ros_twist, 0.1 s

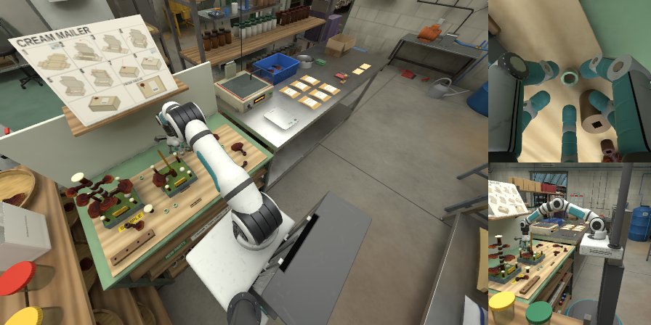R 737 -96 59, 0 0 -100, 0 -100 0, 48, tips 0 -32 146, 30 -10 147, 19 26 147, -19 26 147, -31 -10 147. Base. Camera -7 132 856, 39 -43 -81, -74 -67 0

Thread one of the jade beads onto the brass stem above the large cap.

twist: {linear: {x: 0.001, y: -0.001, z: -0.035}, angular: {x: 0.00, y: 0.00, z: 0.00}}
gripper: {position: 0.042}
thumb: {thumb_x: 0.000, thumb_y: 0.025, thumb_z: 0.000}
index: {index_x: -0.024, index_y: 0.010, index_z: 0.000}
middle: {middle_x: -0.015, middle_y: -0.024, middle_z: 0.000}
ring: {ring_x: 0.021, ring_y: -0.021, ring_z: -0.001}
little: {little_x: 0.024, little_y: 0.005, little_z: 0.000}
cmd_vel: {linear: {x: 0.000, y: 0.000}, angular: {z: 0.00}}
